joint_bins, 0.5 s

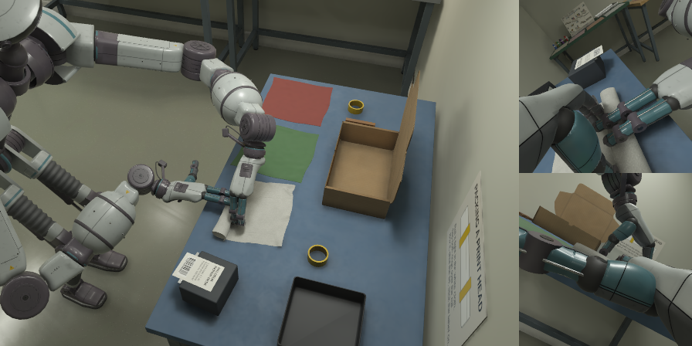R joints 65 34 -64 123 -20 -77 76, 697 -10 802, 55 7 -83, 83 -3 55, 119, tips 154 1 39, 37 178 119, 7 193 122. L joints 104 29 -74 81 98 -66 -41, 799 -15 876, 0 -1 -100, -6 100 -1, 94, tips 22 -1 154, 29 -115 155, 6 -116 155. Torso joints 384. Base. Camera 1096 -807 1939, -20 65 -74, 96 29 0

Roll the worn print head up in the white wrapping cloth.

128 128 128 127 127 129 129 255 128 128 128 128 128 128 128 128 128 128 128 128 127 128 128 127 207 128 130 127 128 127 128 128 128 128 129 128 128 128
